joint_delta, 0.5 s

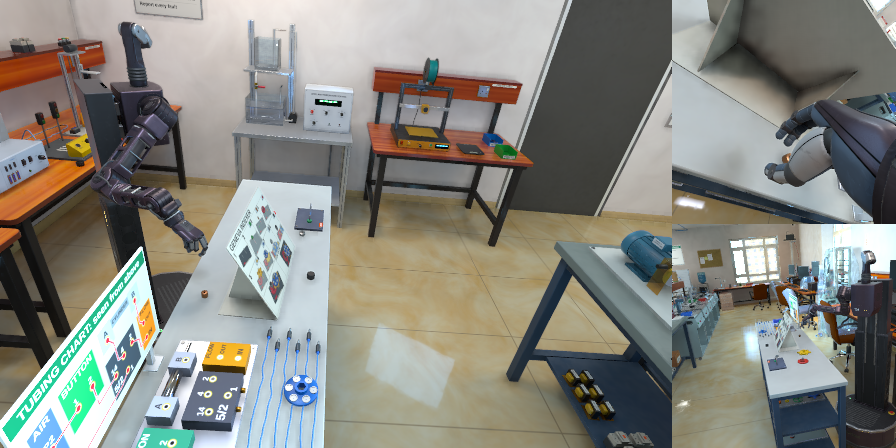R joints -51 16 82 101 62 -64 -15, 13 -583 115, 0 0 -100, 64 -76 0, 31, tips 12 17 104, 20 61 105, 5 61 105, -8 34 56, -18 33 50. Torso joints 741. Base. Camera -298 -1648 868, 56 66 -51, 79 -61 9

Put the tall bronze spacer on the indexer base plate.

R548595490267493571445501t499499500i500500500m500500500r500500500l500500500 B500500500
